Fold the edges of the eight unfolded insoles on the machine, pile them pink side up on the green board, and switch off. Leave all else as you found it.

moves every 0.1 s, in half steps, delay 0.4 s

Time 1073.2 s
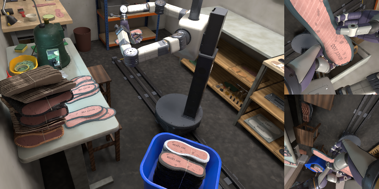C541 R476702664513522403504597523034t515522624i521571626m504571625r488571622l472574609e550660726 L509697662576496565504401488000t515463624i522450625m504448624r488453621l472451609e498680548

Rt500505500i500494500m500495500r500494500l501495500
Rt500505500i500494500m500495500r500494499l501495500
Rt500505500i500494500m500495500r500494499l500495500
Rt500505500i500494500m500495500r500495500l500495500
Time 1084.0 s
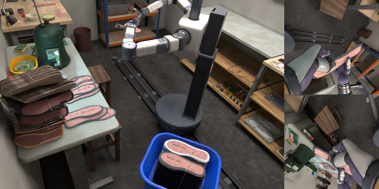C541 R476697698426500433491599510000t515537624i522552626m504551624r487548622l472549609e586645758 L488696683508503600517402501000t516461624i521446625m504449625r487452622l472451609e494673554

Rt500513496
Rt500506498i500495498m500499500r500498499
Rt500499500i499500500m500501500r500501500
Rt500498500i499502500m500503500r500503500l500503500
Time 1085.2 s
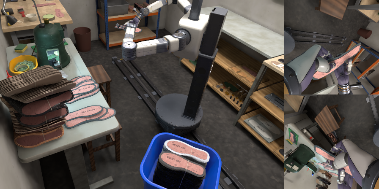C541 R476697698426500433491599510035t515520624i521573626m504568625r487571623l472570610e586645758 L488696683508503600517402501000t516461624i521446625m504449625r488453622l472451609e494673554

Rr500501500
hold
hold
R509500510
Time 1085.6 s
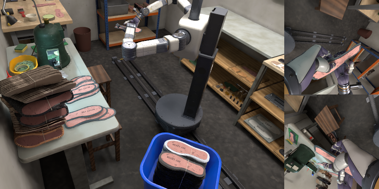C541 R476697698426500433491599510047t515516624i520578625m504577626r488577622l472580609e586645758 L488696683508503600517402501000t516461624i521446625m504449625r488453622l472451609e494673554

R528500524
R541500535
R544498539
R543500540 L486500472500488500500
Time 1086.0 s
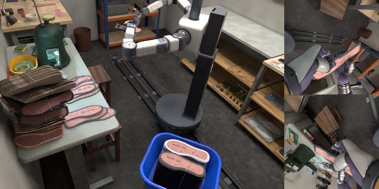C541 R476697698426500433491599510047t515516624i520578625m504577626r488578622l473580609e586645758 L488696683508503600517402501000t516461624i521446625m504449625r488453622l472451609e494673554

R542500538 L466502429500472500500
R533500528 L448502393500460500500t499485494i499509496r500501499
R517498512 L445500384502456501500
L441500384502456501500e553492415
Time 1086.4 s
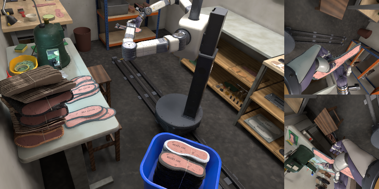C541 R484697705426500433491599510047t515516624i520578625m504577626r488578622l473580609e597648763 L488696683508503600517402501000t516461624i521446625m504449625r488453622l472451609e495673553

L440502388500458500500e554490424
L441500390500462500500e555484428
L441500389500462500500
L441500389500462500500
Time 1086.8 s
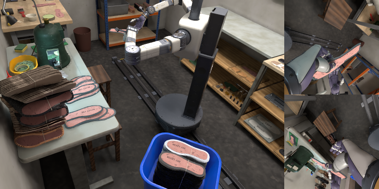C541 R490697709426500433491599510047t515516624i520578625m504577626r488578622l473580609e602649765 L479696666485503599517402505000t515461624i520446625m504449625r487452621l472451609e501673540

L441498390500462500500
L441500390499464502500
L441500389499464502500
L441500389500464500500
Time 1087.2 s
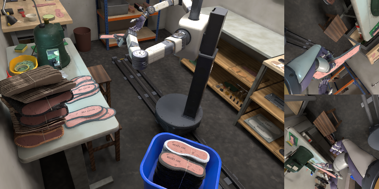C541 R489697710426500433491599510047t515516624i520578625m504577626r488578622l473580609e602650765 L464697640455502589514401510000t515461624i520446625m504449625r487452621l472451609e515670522

L441500390500464500500
L441500390500464500500
L440502388498464499500
L443502389500466500500
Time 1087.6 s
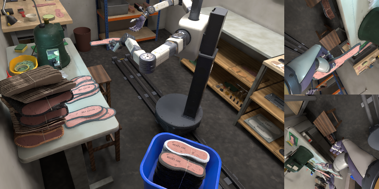C541 R489697710426500432491599510047t515516624i520578625m504577626r488578622l473580609e602650765 L451697617434502575512402513000t515461624i520446625m504449625r487452621l472451609e526668513

L441500389500466500500
L443500389500466500500t499486495m501505497r500501500
L443500389500464500500
L441500389500464500500
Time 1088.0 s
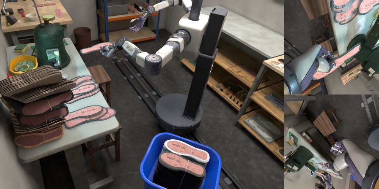C541 R489697710426500432491599510047t515516624i520578625m504577626r488578622l473580609e602650765 L440697597420503559509402516000t515461624i520446625m504449625r487452621l472451609e531667510

L443500391500466500500
L441500389500466500500
L442502387500464500500
L441500389500464500500
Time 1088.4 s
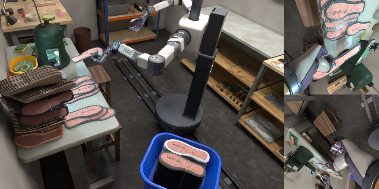C541 R489697710426500433491599510047t515516624i520578625m504577626r488578622l473580609e602650765 L427697571407502536504402517000t515461624i520446625m505449625r487452622l472451609e534666508

L443500391500464500500
L440500388498462499500e466506520
L440500388498462499500e460504524
L454500418500472500500e467504520
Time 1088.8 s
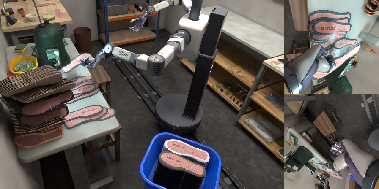C541 R489697710426500433491599510047t515516624i520578625m504577626r488578622l473580609e602650765 L416697550401502516500402518000t515461624i520446625m505449625r487452622l472451609e533666508

L478500460e482502511
hold
hold
hold
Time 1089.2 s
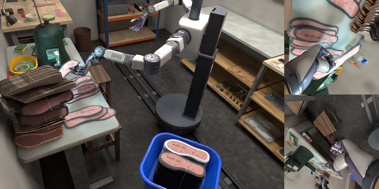C541 R489696709426500433491599510047t515516624i520578625m504577626r488578622l473580609e602649765 L404697527400503491496402518000t515461624i520446625m505449625r487452622l472451609e527668512

L500502500
hold
hold
hold
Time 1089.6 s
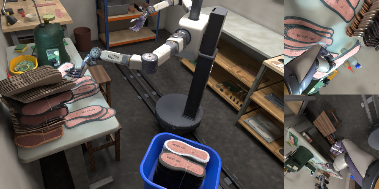C541 R489697710426500433491599510047t515516624i520578625m504577626r488578622l473580609e602650765 L402697522401503485495402517000t515461624i520446625m505449625r487452622l472451609e525668514

hold
hold
hold
hold
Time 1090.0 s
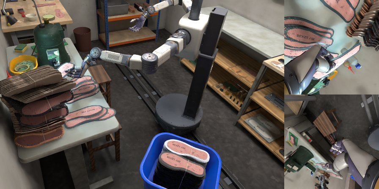C541 R489697710426500433491599510047t515516624i520578625m504577626r488578622l473580609e602650765 L402697522401503485495402517000t515461624i520446625m505449625r487452622l472451609e525668514

hold
hold
hold
hold
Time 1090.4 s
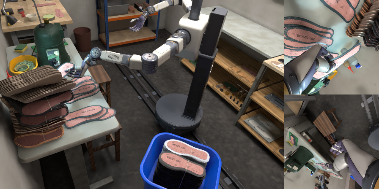C541 R489697710426500433491599510047t515516624i520578625m504577626r488578622l473580609e602650765 L402697522401503485495402517000t515461624i520446625m505449625r487452622l472451609e525668514

hold
hold
hold
hold
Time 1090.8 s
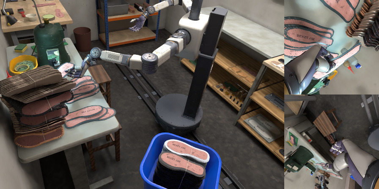C541 R489697710426500433491599510047t515516624i520578625m504577626r488578622l473580609e602650765 L402697522401503485495402517000t515461624i520446625m505449625r487452622l472451609e525668514

hold
hold
hold
hold
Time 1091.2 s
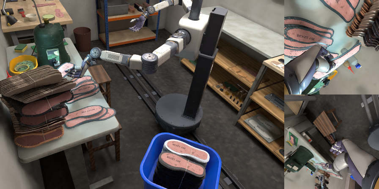C541 R489697710426500433491599510047t515516624i520578625m504577626r488578622l473580609e602650765 L402697522401503485495402517000t515461624i520446625m505449625r487452622l472451609e525668514

hold
hold
hold
hold
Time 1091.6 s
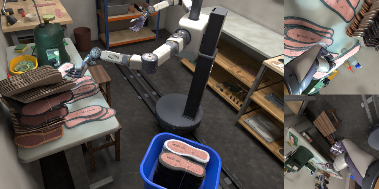C541 R489697710426500433491599510047t515516624i520578625m504577626r488578622l473580609e602650765 L402697522401503485495402517000t515461624i520446625m505449625r487452622l472451609e525668514

hold
hold
hold
hold
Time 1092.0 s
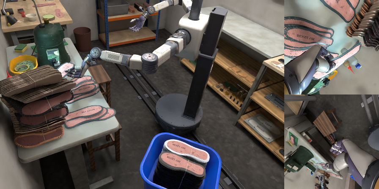C541 R489697710426500433491599510047t515516624i520578625m504577626r488578622l473580609e602650765 L402697522401503485495402517000t515461624i520446625m505449625r487452622l472451609e525668514

hold
L480500485497500501500
L460500469496500501500
L449500459494500500500
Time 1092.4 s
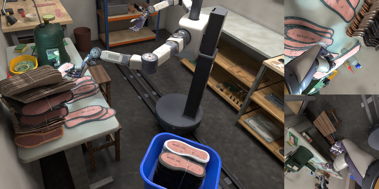C541 R489697710426500433491599510047t515516624i520578625m504577626r488578622l473580609e602650765 L402697522401503485495402517000t515461624i520446625m505449625r487452622l472451609e525668514

L448500461
L452500468496498501500
L451498477497492501500
L453500494497482501500
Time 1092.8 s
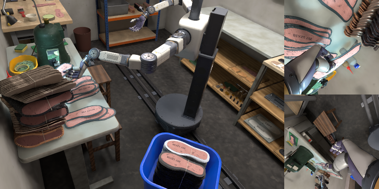C541 R489697710426500433491599510047t515516624i520578625m504577626r488578622l473580609e602650765 L396697518401502485495402519000t515461624i520446625m505449625r487452622l472451609e520669517

L457500513498474499500
L472500524498480499500
L488500523500490500500
L498504512i501508497m500504498
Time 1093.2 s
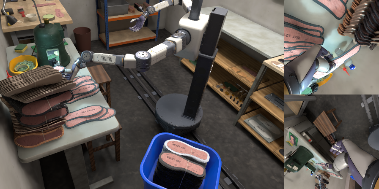C541 R489697709426500433491599510047t515516624i520578625m504577626r488578622l473580609e602649765 L388697512401502483495402521000t515461624i520446625m505449625r487452622l472451609e514670523

L500508506
L499508508
L499506510
hold
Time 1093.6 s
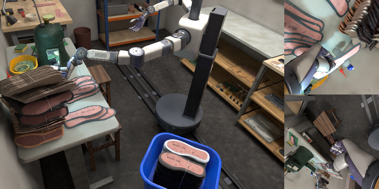C541 R489697710426500433491599510047t515516624i520578625m504577626r488578622l473580609e602650765 L382697515404502471492403521000t515461624i520446625m505449625r487452622l472451609e505671533

hold
hold
hold
hold
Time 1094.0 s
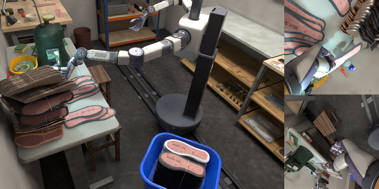C541 R489697709426500433491599510047t515516624i520578625m504577626r488578622l473580609e602650765 L382699516404502471492403521000t516461624i522446625m505449625r487452622l472451609e505671533

L499498504
hold
Lr501502499
hold
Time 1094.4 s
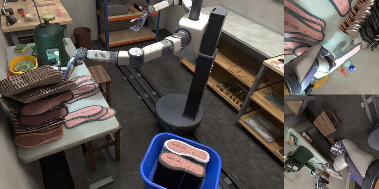C541 R489697709426500433491599510047t515516624i520578625m504577626r488578622l473580609e602650765 L382699516404502471492403521000t516461624i522446625m505449625r487452622l472451609e505671534

hold
hold
hold
hold
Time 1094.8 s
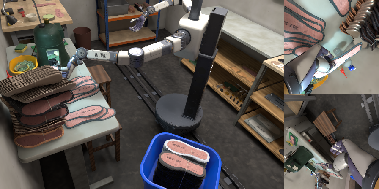C541 R489697709426500433491599510047t515516624i520578625m504577626r488578622l473580609e602650765 L382699516404502471492403521000t516461624i522446625m505449625r487452622l472451609e505671534

hold
L500500500
L501498496
L502496494
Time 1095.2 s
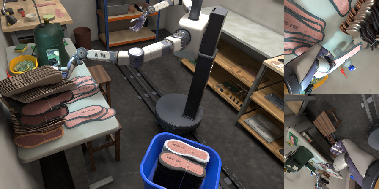C541 R489697709426500433491599510047t515516624i520578625m504577626r488578622l473580609e602650765 L382699516404502471492403521000t516461624i522446625m505449625r488452622l472451609e505671534

L502492494
hold
hold
hold
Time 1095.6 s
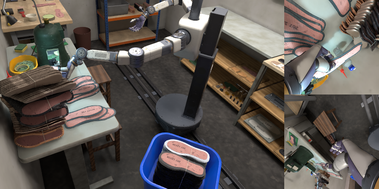C541 R489697710426500433491599510047t515516624i520578625m504577626r488578622l473580609e602650765 L382699516404502471492403521000t516461624i522446625m505449625r488452622l472451609e505671533

hold
hold
hold
hold
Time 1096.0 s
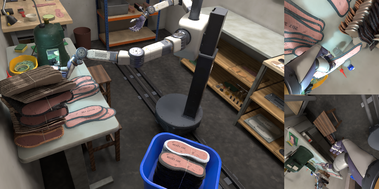C541 R489697710426500433491599510047t515516624i520578625m504577626r488578622l473580609e602650765 L382698515404502471492403521000t516461624i522446625m505449625r488452622l472451609e505671533

hold
hold
hold
hold
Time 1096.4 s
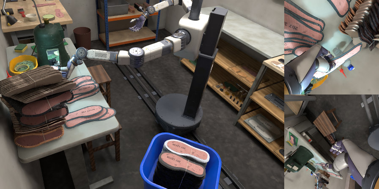C541 R489697710426500433491599510047t515516624i520578625m504577626r488578622l473580609e602650765 L382698515404502471492403521000t516461624i522446625m505449625r488452622l472451609e505671533

hold
Lr501503498
hold
L500496500
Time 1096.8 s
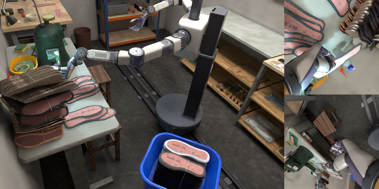C541 R489697710426500433491599510047t515516624i520578625m504577626r488578622l473580609e602650765 L382698515404502471492403521000t516461624i522446625m505449625r488452622l472451609e505671533

L500494500t499485494r500501499
L499494504
L497496508
L498498512
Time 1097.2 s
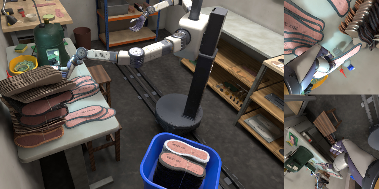C541 R489697710426500433491599510047t515516624i520578625m504577626r488578622l473580609e602650765 L382698515404502471492403521000t516461624i522446625m505449625r488453621l472451609e505671533

L499500510
L499504508
L499508504
hold
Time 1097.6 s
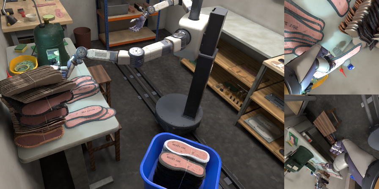C541 R489697710426500433491599510047t515516624i520578625m504577626r488578622l473580609e602650765 L382697516404502471492403521000t516461624i522446625m505449625r488452621l472451609e505671534

hold
hold
hold
hold
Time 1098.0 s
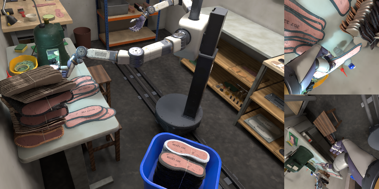C541 R489697710426500433491599510047t515516624i520578625m504577626r488578622l473580609e602650765 L381697517404502471492403521000t516461624i522446625m505449625r488452621l472451609e505671534

hold
hold
hold
hold
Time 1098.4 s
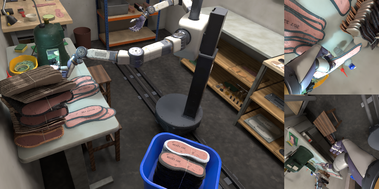C541 R489697710426500433491599510047t515516624i520578625m504577626r488578622l473580609e602650765 L381698517404502471492403521000t516461624i522446625m505449625r488452621l472451609e505671534

hold
hold
hold
hold
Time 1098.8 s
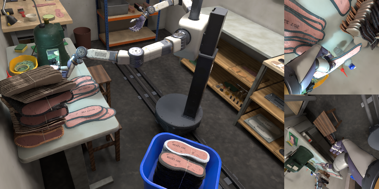C541 R489697710426500433491599510047t515516624i520578625m504577626r488578622l473580609e602650765 L381698517404502471492403521000t516461624i522446625m505449625r488452621l472451609e505671534

hold
hold
L500502500
hold
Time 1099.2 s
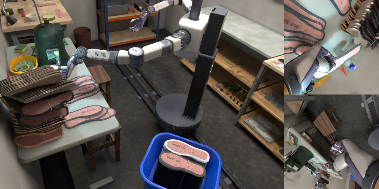C541 R489697710426500433491599510047t515516624i520578625m504577626r488578622l473580609e602650765 L381698517404502471492403521000t516461624i522446625m505449625r488452621l472451609e505671534

L501502503i498509497r500501500
L501502504
L501500504
L498500506
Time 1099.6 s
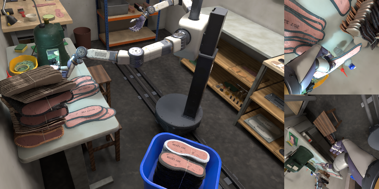C541 R489697710426500433491599510047t515516624i520578625m504577626r488578622l473580609e602650765 L381698517404502471492403521000t516461624i522446625m505449625r488452621l472451609e505671534

L498500506
L498500506
L501500504
L501500504
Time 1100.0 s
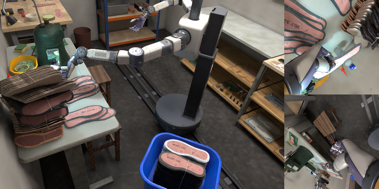C541 R489697710426500433491599510047t515516624i520578625m504577626r488578622l473580609e602650765 L381698518404502471492403521000t515461624i520446625m505449625r488452621l472451609e505671534

L501500504
L498500506
L498500506
L498498506
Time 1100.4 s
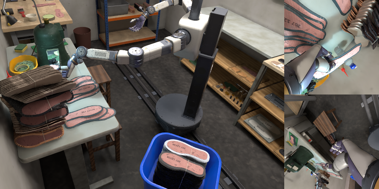C541 R489697710426500433491599510047t515516624i520578625m504577626r488578622l473580609e602650765 L381698519404502471492403521000t515461624i520446625m505449625r488452621l472451609e504671534

L500498506
hold
L500500506
hold
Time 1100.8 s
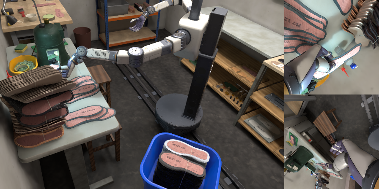C541 R489697710426500433491599510047t515516624i520578625m504577626r488578622l473580609e602650765 L381698520404502471492403521000t515461624i520446625m505449625r488452622l472451609e504671535

L498500506
L498500506
L500500506
hold
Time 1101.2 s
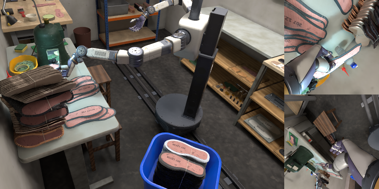C541 R489697709426500433491599510047t515516624i520578625m504577626r488578622l473580609e602650765 L381698521404502471492403521000t515461624i520446625m505449625r488452622l472451609e504671535

L501500504
L500500500
hold
hold
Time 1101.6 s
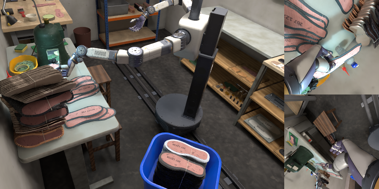C541 R489697710426500433491599510047t515516624i520578625m504577626r488578622l473580609e602650765 L381698522404502471492403521000t515461624i520446625m505449625r488452622l472451609e504671535

hold
L501498498
hold
hold
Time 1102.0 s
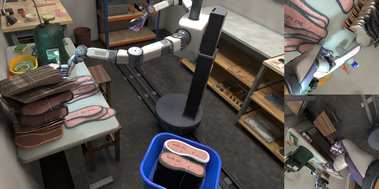C541 R489697710426500433491599510047t515516624i520578625m504577626r488578622l473580609e602650765 L381698522404502471492403521000t515461624i520446625m505449625r488452622l472451609e504671535

hold
L500500500
hold
Lt500486495i500510496
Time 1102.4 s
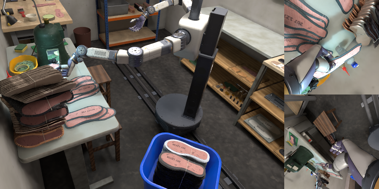C541 R489697710426500433491599510047t515516624i520578625m504577626r488578622l473580609e602650765 L381698522404502471492403521000t515461624i520446625m505449625r488452622l472451609e504671535

hold
hold
hold
hold
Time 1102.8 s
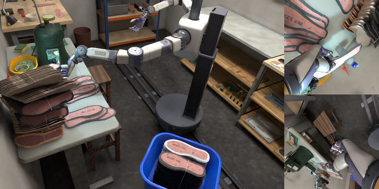C541 R489697710426500433491599510047t515516624i520578625m504577626r488578622l473580609e602650765 L381698522404502471492403521000t515461624i520446625m505449625r488452622l472451609e504671535

L501500496504500501500
L503500491506502502500
L505500491504506501500
L506500496502510501500
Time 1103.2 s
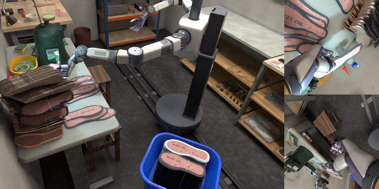C541 R489697710426500433491599510047t515516624i520578625m504577626r488578622l473580609e602650765 L381698522404502471492403521000t516461624i521446625m505449625r488452622l472451609e504671535

L505500498500512500500
L504500501500516500500
L503500503500516500500
L503500503500516500500
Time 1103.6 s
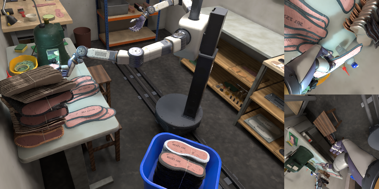C541 R489697710426500433491599510047t515516624i520578625m504577626r488578622l473580609e602650765 L381698521404502473493402518000t515461624i521446625m505449625r487451622l472451609e505672534

L502500505500518500500
L503500503500518500500
L501500503500512500500
hold
